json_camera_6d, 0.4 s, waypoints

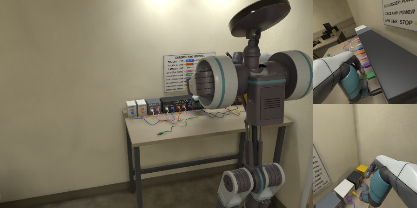R 602 -222 1914, -19 59 79, 87 -28 41, 11, tips 24 36 133, 26 80 136, 9 54 93. L 334 31 2069, -2 84 54, 97 -13 23, 9, tips 24 -37 134, 26 -80 136, 9 -53 92. Base. Camera 817, -2 -93 -36
{"right": {"position": [0.602, -0.222, 1.914], "rotation": [-0.459, -0.762, 0.457, 0.869, -0.276, 0.411], "gripper": 0.011, "thumb": [0.024, 0.036, 0.133], "index": [0.026, 0.080, 0.136], "middle": [0.009, 0.054, 0.093]}, "left": {"position": [0.334, 0.031, 2.069], "rotation": [-0.261, -0.521, 0.812, 0.965, -0.126, 0.229], "gripper": 0.009, "thumb": [0.024, -0.037, 0.134], "index": [0.026, -0.080, 0.136], "middle": [0.009, -0.053, 0.092]}, "base": [0.000, 0.000, 0.000]}

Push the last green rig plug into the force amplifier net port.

{"right": {"position": [0.602, -0.222, 1.915], "rotation": [-0.459, -0.762, 0.457, 0.869, -0.276, 0.411], "gripper": 0.011, "thumb": [0.024, 0.036, 0.133], "index": [0.025, 0.080, 0.135], "middle": [0.009, 0.054, 0.092]}, "left": {"position": [0.334, 0.021, 2.065], "rotation": [-0.261, -0.521, 0.813, 0.965, -0.127, 0.229], "gripper": 0.011, "thumb": [0.024, -0.036, 0.133], "index": [0.026, -0.080, 0.136], "middle": [0.009, -0.054, 0.093]}, "base": [0.000, 0.000, 0.000]}
